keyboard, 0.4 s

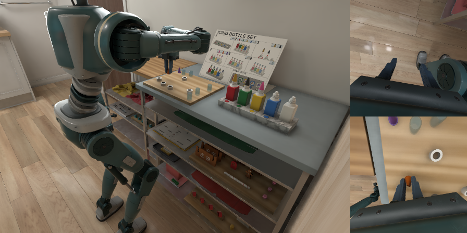R -32 380 1111, 0 100 0, 88 0 -48, 16. L -450 847 1082, 0 100 -1, 71 -1 -71, 61. Base. Camera 1309, 1 53 85, 100 -1 0

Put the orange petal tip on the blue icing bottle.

R> d58 r21 s70 e1 x3
